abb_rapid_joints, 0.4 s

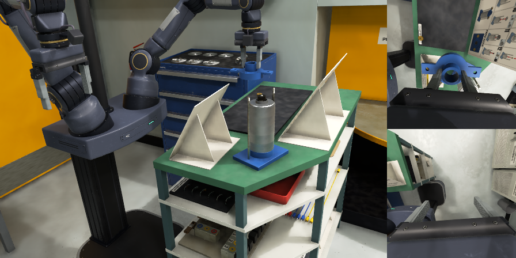R joints 11 -3 -5 90 -20 87 -16, 344 -401 1217, 0 0 -100, 0 -100 0, 110. L joints 19 34 39 70 -40 89 -67, 535 252 1150, -1 0 -100, 100 6 -1, 46. Torso joints 588. Base. Camera 1024 -864 1453, -52 75 -42, 84 54 -7
T_ROB_R: MoveAbsJ [11.3,-3.1,-4.9,90.4,-19.5,87.1,-16.2], vmax, fine, tool0;
T_ROB_R: g_MoveTo 110.0;
T_ROB_L: MoveAbsJ [19.1,34.2,39.4,70.4,-40.2,89.2,-67.1], vmax, fine, tool0;
T_ROB_L: g_MoveTo 45.7;
Set_torso [587.8];
Set_base [0.0,0.0,0.0];

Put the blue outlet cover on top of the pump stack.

T_ROB_R: MoveAbsJ [11.4,-3.2,-5.0,90.4,-19.5,87.0,-16.2], vmax, fine, tool0;
T_ROB_L: MoveAbsJ [5.8,42.3,32.2,56.8,-39.7,93.1,-35.8], vmax, fine, tool0;
T_ROB_L: g_MoveTo 35.7;
